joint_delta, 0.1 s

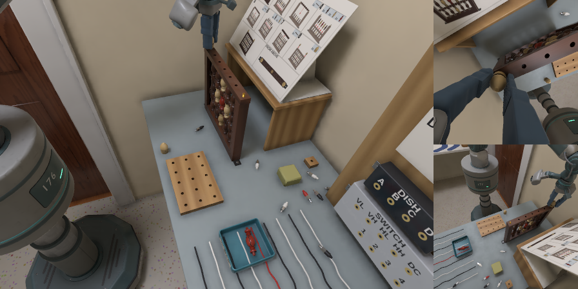R joints -34 51 57 0 72 -120, 622 399 293, 1 0 -100, -43 -90 0, 26. Torso joints 269. Camera 591 -421 690, 6 67 -74, 100 -5 4

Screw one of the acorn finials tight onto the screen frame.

R494506494502508786474
